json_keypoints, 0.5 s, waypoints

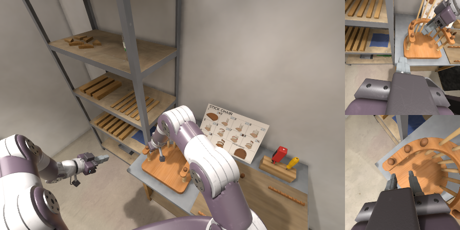R 564 -32 1011, 40 12 -91, 30 -95 0, 34. L 511 224 1074, 50 -65 -57, -81 -59 -3, 0. Base. Camera 24 -16 1778, 71 -16 -69, -22 -98 0
{"right": {"points": [515.5, -46.5, 1120.2, 555.4, -5.8, 1011.2, 571.6, -57.4, 1011.2]}, "left": {"points": [450.8, 302.6, 1142.8, 502.5, 218.6, 1073.6, 518.6, 230.4, 1074.3]}, "base": [0.0, 0.0, 0.000]}

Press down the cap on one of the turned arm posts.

{"right": {"points": [557.8, -2.9, 1093.4, 596.8, 40.3, 985.1, 615.4, -10.4, 985.1]}, "left": {"points": [451.1, 303.0, 1142.5, 502.5, 218.8, 1073.4, 518.9, 230.8, 1074.0]}}
